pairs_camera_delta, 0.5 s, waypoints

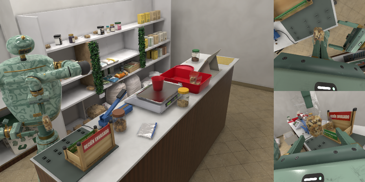R -620 221 1292, 96 -14 25, 28 40 -87, 100. L -561 126 1283, 6 89 44, -96 18 -23, 2. Base. Camera 942, -5 -90 -44

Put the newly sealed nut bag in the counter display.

R: position x=+0 y=+0 z=+0 rotation rx=+0.0 ry=+0.2 rz=+0.0 | L: position x=+31 y=+11 z=-15 rotation rx=+0.4 ry=+6.6 rz=+3.2 grip=-2 | base forward=+0 left=+0 turn_left=+0.0
